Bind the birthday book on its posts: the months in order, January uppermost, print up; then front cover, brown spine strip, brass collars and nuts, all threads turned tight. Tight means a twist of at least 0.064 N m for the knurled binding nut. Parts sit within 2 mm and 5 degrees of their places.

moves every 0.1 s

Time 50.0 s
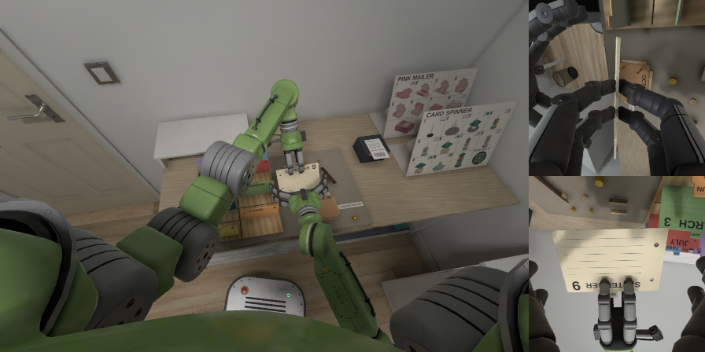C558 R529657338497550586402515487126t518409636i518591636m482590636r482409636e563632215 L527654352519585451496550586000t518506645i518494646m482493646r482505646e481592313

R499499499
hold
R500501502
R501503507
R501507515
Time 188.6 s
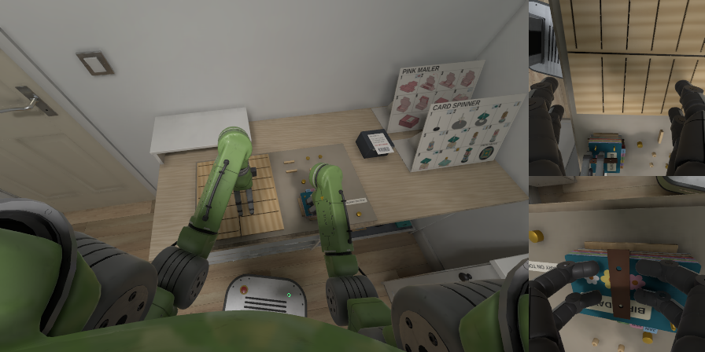C558 R559690332523597503404523485036t518475631i518527631m482527631r482475630e550637253 L482660334500600500483500599126t518574647i518425647m482426647r482574647e456616263

R498499499499499511500i500498499m500498499
R499499499499500511500
R499499500498500511500
R499499500498500510500
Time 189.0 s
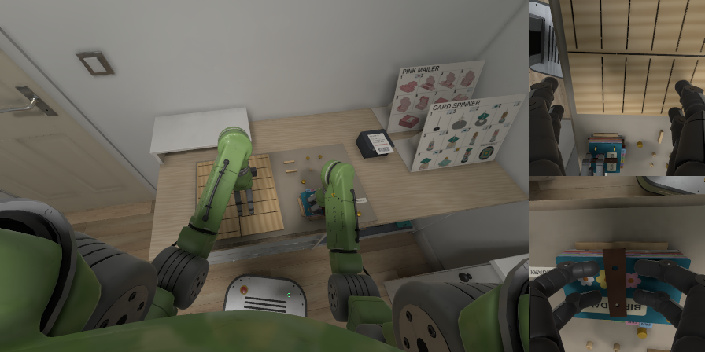C558 R558690332507600501402508484034t518475631i518525631m482525631r482475630e551637255 L482660334500600500483500599126t518574647i518425647m482426647r482574647e456616263

R499499499499500508500
hold
hold
R500499499500500500500
hold
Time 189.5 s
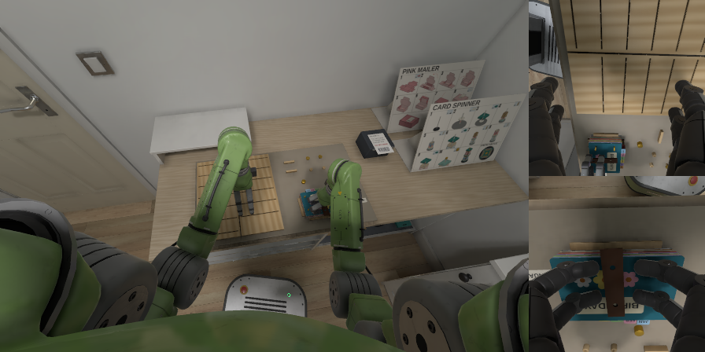C558 R558689332500600500401500483034t518475631i518525631m482525631r482475630e551637256 L482660334500600500483500599126t518574647i518425647m482426647r482574647e456616263

R500499500
R500499503500499500500
R500499507
R500501509500498500500
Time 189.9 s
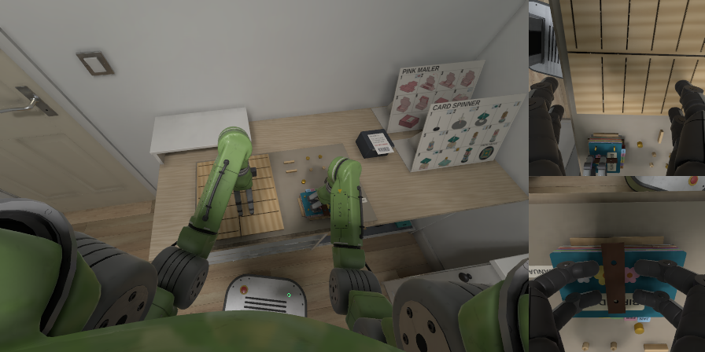C558 R558689334500600500402500482034t518475631i518525631m482525631r482475630e551636257 L482660334500600500483500599126t518574647i518425647m482426647r482574647e456616263

R500504508500498500500
R500506505
R500505501t500502500i500497500m500497500r500503500
R500503499t500504500i500495500m500495500r500505500
